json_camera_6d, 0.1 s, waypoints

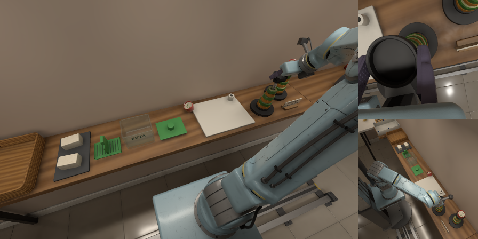R 438 -184 633, -13 13 98, 97 -18 15, 56. Base. Camera 573, 0 -63 -78
{"arm": {"position": [0.438, -0.184, 0.633], "rotation": [-0.199, -0.975, 0.101, 0.972, -0.183, 0.149], "gripper": 0.056}, "base": [0.000, 0.000, 0.000]}

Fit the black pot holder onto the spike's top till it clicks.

{"arm": {"position": [0.441, -0.178, 0.640], "rotation": [-0.200, -0.975, 0.101, 0.972, -0.184, 0.147], "gripper": 0.045}, "base": [0.000, 0.000, 0.000]}
